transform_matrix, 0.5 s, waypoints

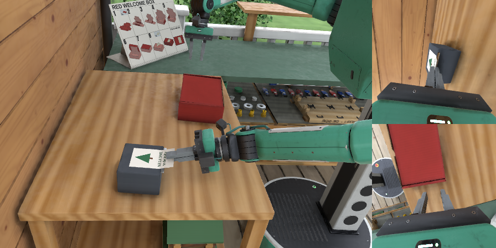R 652 -193 142, 3 26 -96, 100 -6 1, 35. L 729 387 84, 96 -3 -29, -29 1 -96, 0. Base. Camera 734 1012 605, -5 -83 -55, -100 0 8
right matrix: 0.051 0.998 0.029 0.652 0.963 -0.057 0.262 -0.193 0.263 0.015 -0.965 0.142; gripper: 0.035
left matrix: -0.028 -0.289 0.957 0.729 -1.000 0.008 -0.027 0.387 0.000 -0.957 -0.289 0.084; gripper: 0.000
base: 0.000 0.000 0.000

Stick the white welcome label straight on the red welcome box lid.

right matrix: 0.051 0.998 0.030 0.652 0.963 -0.057 0.262 -0.193 0.263 0.016 -0.965 0.143
left matrix: -0.029 -0.299 0.954 0.692 -1.000 0.010 -0.027 0.383 -0.001 -0.954 -0.299 0.143
